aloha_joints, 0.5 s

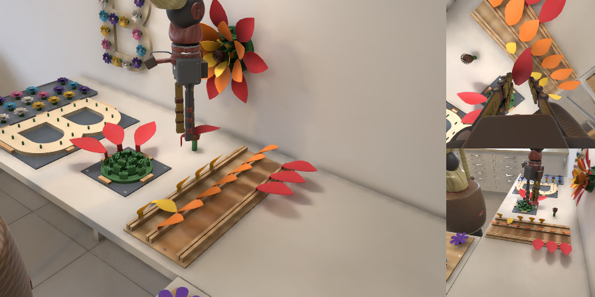R joints 0 14 27 86 -6 55 31, 617 -18 156, -3 -8 -100, -46 -88 9, 38. Torso joints 220. Base. Camera 53 -737 647, 59 62 -51, 74 -66 6
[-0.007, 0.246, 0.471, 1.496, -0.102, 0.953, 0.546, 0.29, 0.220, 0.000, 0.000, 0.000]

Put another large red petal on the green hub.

[-0.215, 0.193, 0.521, 1.579, -0.144, 0.835, 0.447, 0.28, 0.220, 0.000, 0.000, 0.000]
